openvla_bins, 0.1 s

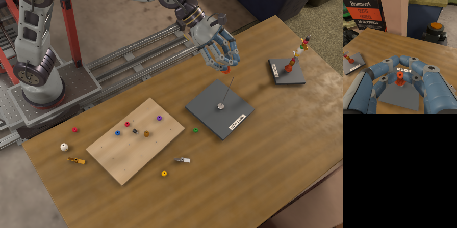R 167 -150 1007, 65 69 33, -52 71 -47, 0, tips 18 -7 146, 18 6 146, -18 13 146, -18 -13 146. Camera 1011, 11 -50 -86

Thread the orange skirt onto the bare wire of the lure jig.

129 129 128 128 128 128 0 128 128 128 128 128 128 128 128 128 128 128 128
